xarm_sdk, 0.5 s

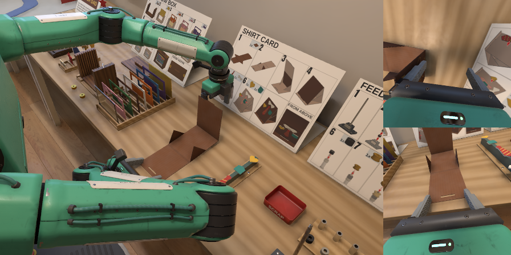R 410 17 16, 85 23 -47, 27 -96 0, 85. L 718 141 72, -1 0 -100, 96 28 -1, 104. Base. Camera 266 -572 751, 33 65 -68, 90 -44 1
right.set_servo_cartesian([410.0, 17.1, 15.8, -179.9, -61.9, 15.3])
right.set_gripper_position(654)
left.set_servo_cartesian([717.9, 141.0, 71.8, -179.3, -0.2, 106.2])
left.set_gripper_position(803)
base.move(0.0, 0.0, 0.0)

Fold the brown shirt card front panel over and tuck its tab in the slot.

right.set_servo_cartesian([410.1, 15.6, 2.5, -180.2, -59.8, 15.5])
left.set_servo_cartesian([723.2, 120.5, 25.5, -179.9, -0.2, 106.2])
left.set_gripper_position(850)
